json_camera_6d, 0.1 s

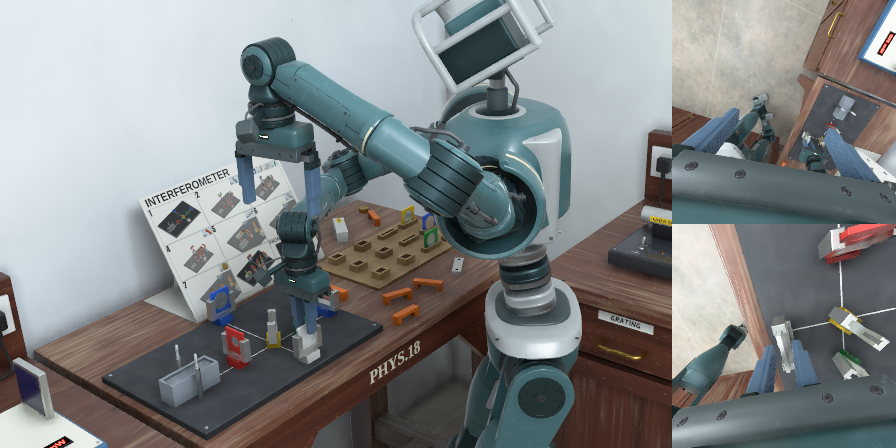R -60 198 1840, 7 92 38, -74 -21 64, 22. L -82 -34 1391, 6 93 37, -82 -17 54, 110. Base. Camera 1824, -7 -92 -38
{"right": {"position": [-0.060, 0.198, 1.840], "rotation": [-0.669, 0.327, -0.668, -0.740, -0.208, 0.639], "gripper": 0.022}, "left": {"position": [-0.082, -0.034, 1.391], "rotation": [-0.566, 0.340, -0.751, -0.822, -0.166, 0.545], "gripper": 0.110}, "base": [0.000, 0.000, 0.000]}

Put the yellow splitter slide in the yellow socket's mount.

{"right": {"position": [-0.060, 0.190, 1.838], "rotation": [-0.669, 0.327, -0.668, -0.740, -0.209, 0.639], "gripper": 0.022}, "left": {"position": [-0.082, -0.034, 1.391], "rotation": [-0.566, 0.340, -0.751, -0.822, -0.166, 0.545], "gripper": 0.110}, "base": [0.000, 0.000, 0.000]}
